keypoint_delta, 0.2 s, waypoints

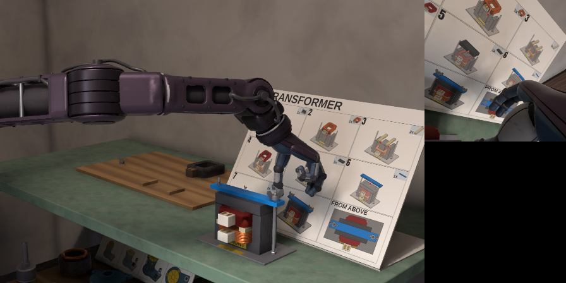R 158 332 1087, 0 100 0, 97 0 25, 43, tips 17 9 105, 20 65 105, 5 65 105, -9 33 56, -18 33 50. Base. Camera 454, 0 22 98, 100 -1 0

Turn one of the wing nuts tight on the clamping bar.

R499500483509500501493500497t498509499i500500500m500500500r500500500l500500500 B500500500
